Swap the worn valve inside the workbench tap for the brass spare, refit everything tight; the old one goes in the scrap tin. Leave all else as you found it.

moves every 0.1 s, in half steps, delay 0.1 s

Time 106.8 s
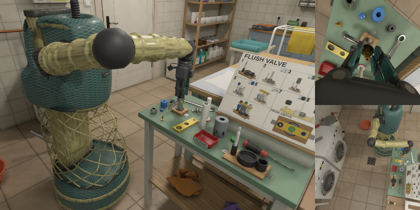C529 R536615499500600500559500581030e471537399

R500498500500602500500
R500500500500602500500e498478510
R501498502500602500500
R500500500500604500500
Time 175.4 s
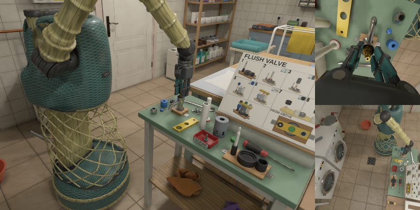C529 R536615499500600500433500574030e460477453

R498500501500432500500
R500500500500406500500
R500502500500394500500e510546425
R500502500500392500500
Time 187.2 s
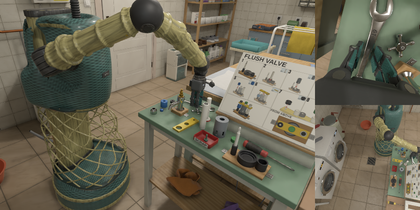C529 R562641520500600500445500416034e492519445

R498504501500500500490
R498504501500500500490
R498504501500500500490
R501504502500500500490
R500502500500500500490
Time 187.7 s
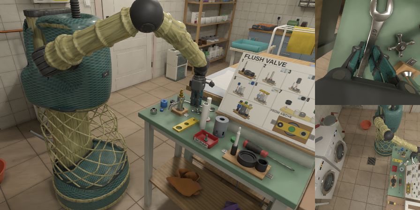C529 R561641520500600500445500416024e492519446

R500502500500500500490
R500502500500500500490
R500502500500500500490
hold
hold
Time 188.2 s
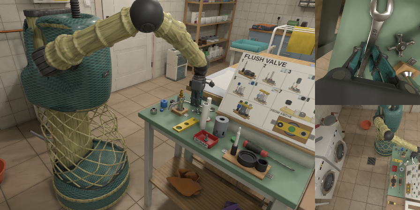C529 R561641520500600500445500417020e492519446

R500488500
R497470504
R481450516500506500500
R461438534500516500500
R437436553500526500500
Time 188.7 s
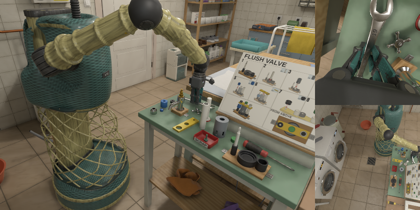C529 R560635522500600500444500417020e490515446

R418438563500534500500
R400440550500538500500
R391440525501540502500
R394444496501540502500
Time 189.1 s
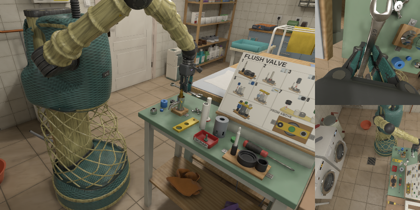C529 R543622533501600500426501433020e482498452

R404452480499534503500e427426493
R423470477499524503500e441446490
R445490481499516503500e463470490
R477510482501510502500e488492495
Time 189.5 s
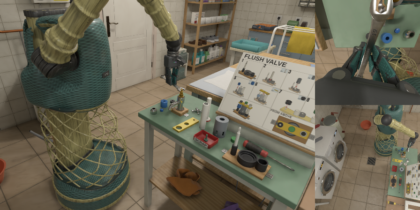C529 R522612530501600500412501453020e467482452

R502518483501508502500
R508514489
hold
hold
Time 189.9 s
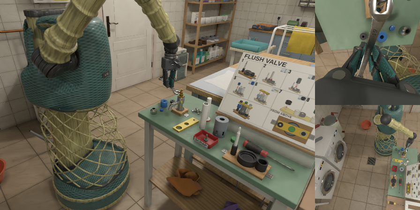C529 R520615527500600500409500459020e466482451

hold
R504498495
R509498491
R508500489
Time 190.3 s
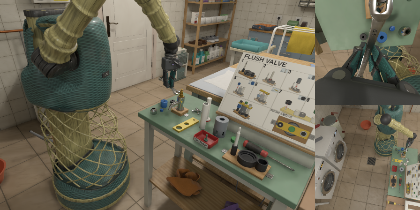C529 R521615527500600500409500459020e466482451

R508500489
R506498490500496500500
R506498486
R511500490499500498500
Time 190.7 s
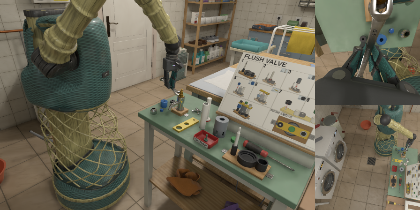C529 R522615525500600500409500459020e466483448

R516500496499508498500
R512498494499504498500
R507498487499492498500
R506498486499494498500
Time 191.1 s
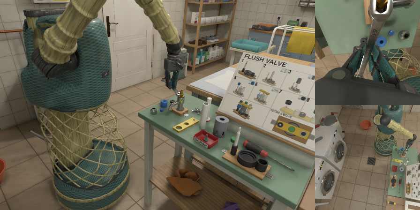C529 R524615524500600500408500461020e466484448

R505498497500500500500
R504498503
hold
hold
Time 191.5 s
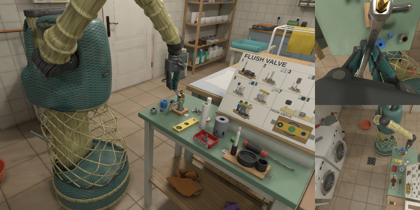C529 R525615522500600500409500459020e466484447

R507498505500508500500
R514498509500516500500
R518500509499520498500
R518498509499520498500
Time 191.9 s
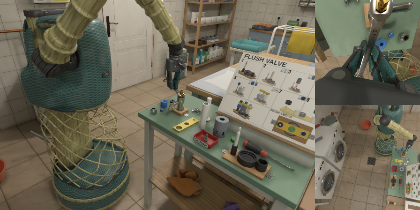C529 R526615522500600500406500465020e467484448

R520498508499520498500
R519498506500520500500
R519498506500520500500
R521498505499520498500
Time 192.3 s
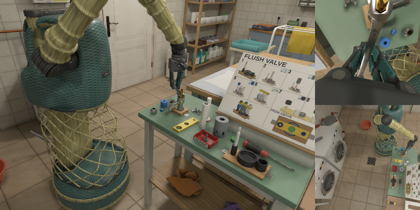C529 R530615523500600500402499479020e468483452

R521498505499520498500
R521498505499520498500
R522498502499520498500
R522498502501520497500
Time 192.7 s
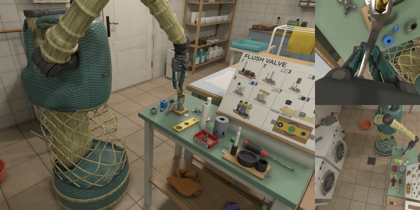C529 R533615524499600500400499493020e469483456

R522498502501520497500
hold
hold
R508498503501498493500
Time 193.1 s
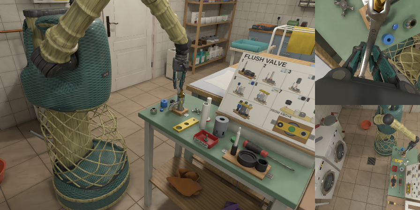C529 R533615524497600499400497498022e470483457

R499498503502486495500
R497498504503490496490
R500498504501500497490
R498498513501502497490
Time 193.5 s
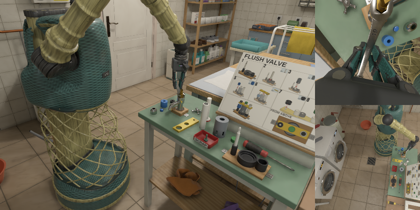C529 R533615524499600500400499491020e469483455

R495498521
R490498532
R488496538500498500500
R488490538500494500500
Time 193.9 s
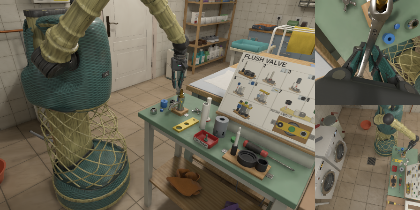C529 R532615527500600500400500492020e469482458

R492486529500490500500
R511494508502484499500
R536508488502474499500
R567530472500452500500
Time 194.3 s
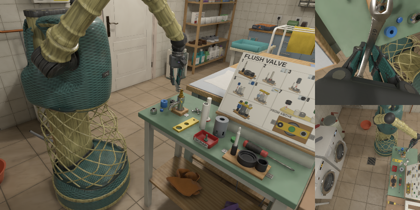C529 R531613533500600500401500484020e470482460

R589548463500432500500
R599560460500422500500
R596566459500420500500
R577568467501436497500
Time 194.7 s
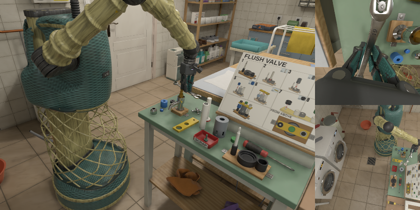C529 R549623526499600500419500442020e482501449

R556566478501456497500
R528552490498476496500
R508536498
R498524501499498498500
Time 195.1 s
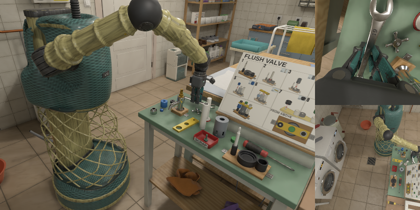C529 R561637520499600500444500417020e491518444

R498518501
R500510500
hold
hold
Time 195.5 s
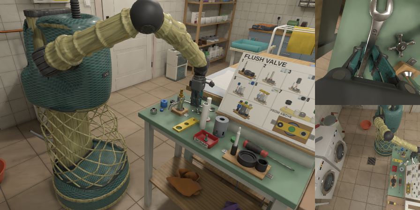C529 R561641520500600500445500416020e492520445

R500500500500500500532
hold
hold
hold
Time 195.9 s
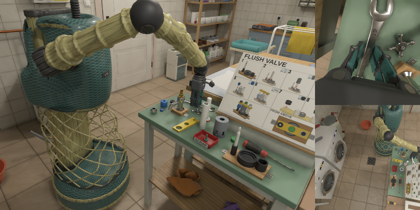C529 R561641520500600500445500416043e492520445

R498500501
hold
R500492500
R500480500
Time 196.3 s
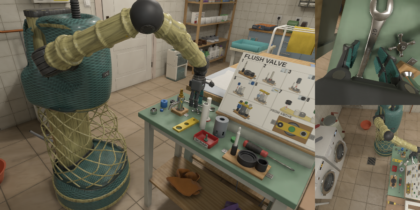C529 R561641520500600500445500416052e492520445

R490464503501496497500
R475452508500490496500e477460494
R449452515500482491500e465444493
R421462525501474484500e453430493
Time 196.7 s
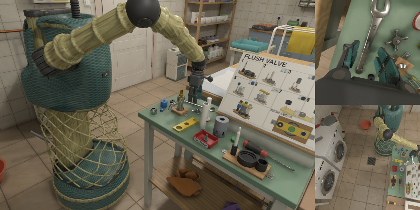C529 R558633521503600500450502414052e489514444

R400474529500466475500
R393482529499460469500
R389486517497456472500
R388488497493454481500
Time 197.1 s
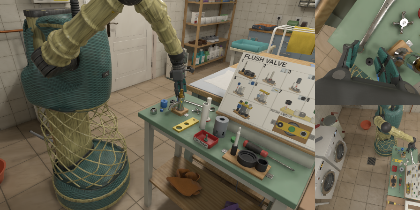C529 R536627527522597503476509403052e478497445

R396490469488454495500
R407490443488454511500
R422490419488456524500
R434494404487458532500
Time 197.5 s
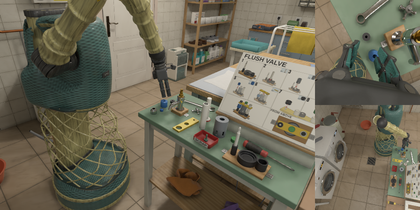C529 R514625519522597503510501401052e466487439

R445498403491462530500
R452506412495470525500
R463514429496478518500
R478522453497486511500
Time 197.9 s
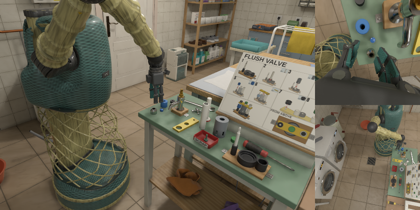C529 R504625501505600502534500406052e456495415

R489522474497492506500
R495512491
R499502498
hold
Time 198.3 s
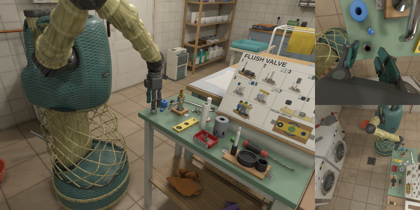C529 R500628494501600500541500409052e454499409

hold
R503520501
R503540501
R503544501
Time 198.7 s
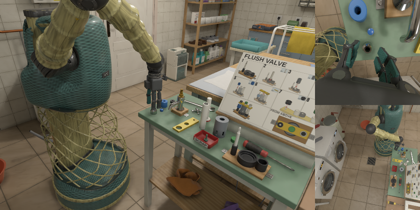C529 R500631494500600500541500409052e456499410

R500538500
R498526501
R500518500
R500510500
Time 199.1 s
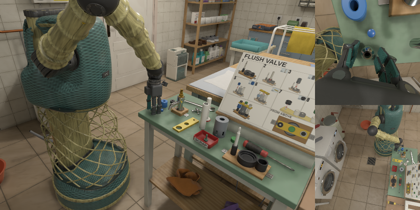C529 R501639494500600500541500409052e461503412

hold
hold
hold
R500500500500500500460
R500500500500500500460
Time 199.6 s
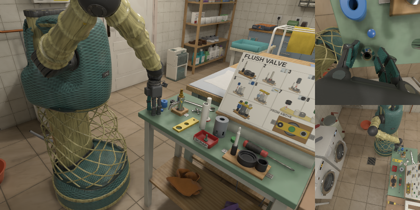C529 R501639494500600500540500409052e461503412

R500500500500500500460
R500500500500500500490
R500500500500500500490
R500500500500500500490
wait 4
R500486500
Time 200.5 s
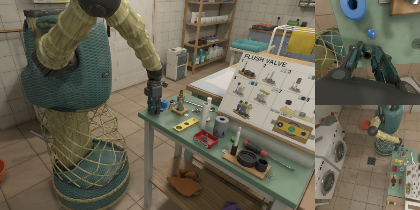C529 R501640494500600500540500409034e461504412

R501468502
R508434503
R522408504
R546396506
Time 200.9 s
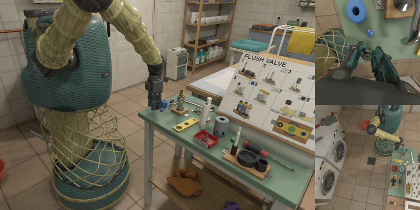C529 R501632494501600500540500409034e457500410

R568398510
R590408512
R602422514
R600438514
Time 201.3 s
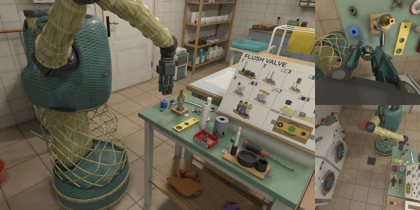C529 R518609496500600500540500409034e452495411

R590456512
R566480511
R544502506
R522508502
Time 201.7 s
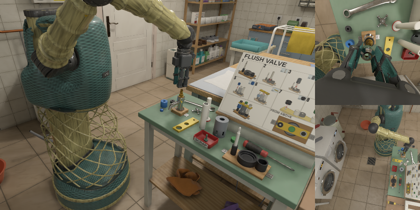C529 R534601499500600500540500409034e459497416

hold
hold
hold
R500520500
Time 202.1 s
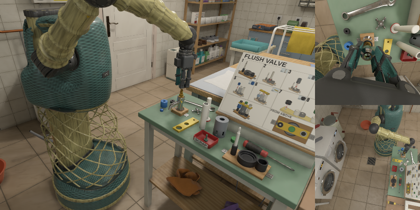C529 R536602499500600500540500409034e461498417

R500540500
R500546500
R501538502
R498532501
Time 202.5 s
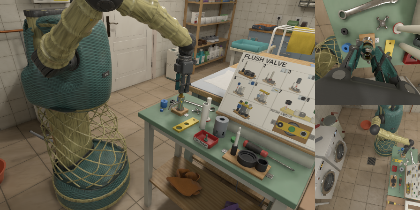C529 R536610499500600500540500409034e463500417

R500530500
R500524500
R500514500
R498506501
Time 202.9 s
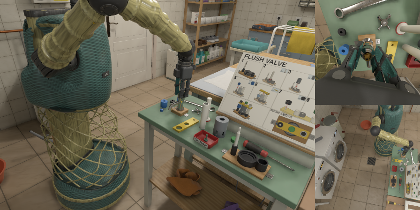C529 R536616499500600500540500409034e466503418

hold
hold
R501504502501500502522
hold
hold
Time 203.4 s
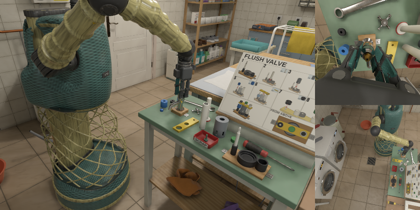C529 R536616499500600500540500409037e466503418

R498498501
R498498501
hold
hold
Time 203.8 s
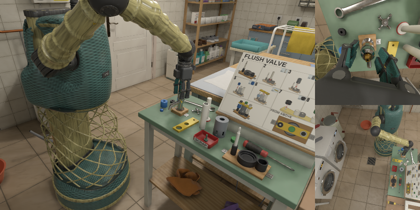C529 R536616499500600500540501409056e467503418

R500500500500500500514
hold
hold
hold
R500490500
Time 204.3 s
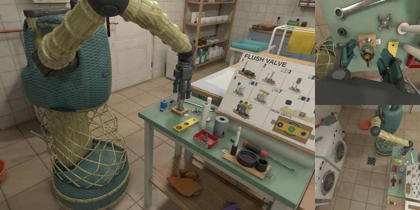C529 R536616499500600500540501409070e467503418

R500474500
R500460500
R498452501
R513452502500486500500
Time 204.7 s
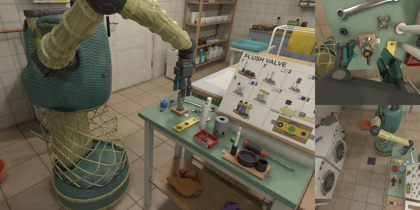C529 R536611499500600500541500409070e465502417

R537460501500464500500
R557474502500440500500
R571492502500418500500
R572508501500406500500
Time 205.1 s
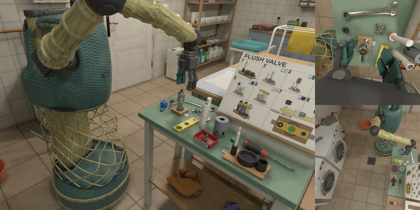C529 R543603499500600500562500422070e466504416

R562528502500402500500
R550548501499398498500
R537562501501396497500
R526572502502396499500
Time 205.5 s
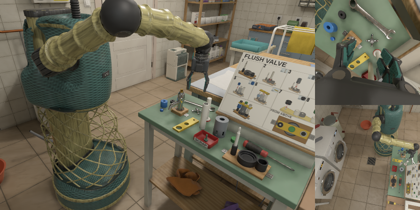C529 R556608499499600500599501484070e476519415

R514582502500396500500
R508584503499404498500
R505570502501428497500
R502550499501456497500
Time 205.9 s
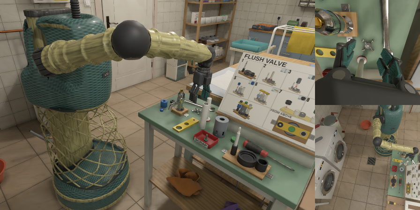C529 R560625499499600500583501556070e483536414

R500524500499480498500
R498506501500494500500
hold
hold
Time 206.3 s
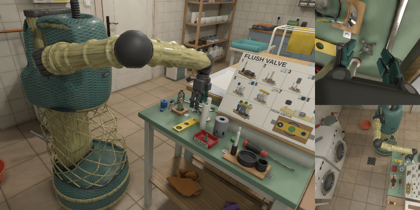C529 R561631499500600500569500572070e484541413

R500522500500500500500
R501544502500498500500
R501546502
R500532500
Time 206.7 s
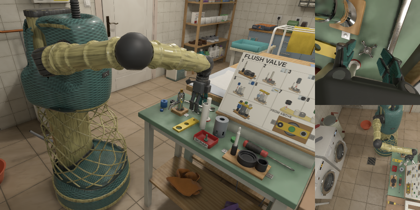C529 R561636499500600500569500573070e485543413

R497514499
hold
R500500500
hold
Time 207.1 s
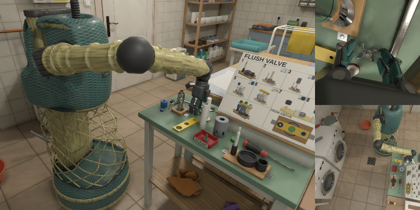C529 R561640499500600500568500573070e485545413

R501500502500500500460
R500500500500500500460
R500500500500500500460
R500500500500500500460
R500500500500500500490
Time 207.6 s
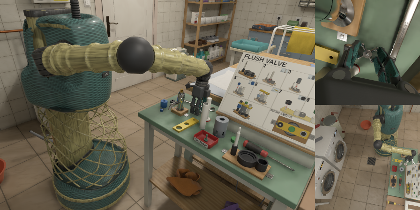C529 R561640499500600501568500573049e486545413

R500500500500500500490
R500500500500500500490
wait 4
R500486500
R498466501499498498500
R496434502499484498500
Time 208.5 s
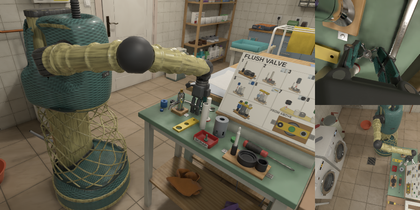C529 R561638499500600501568500573049e485545413

R494408501500466500500
R484390499499450503500
R470386500499438503500
R451394501500432500500
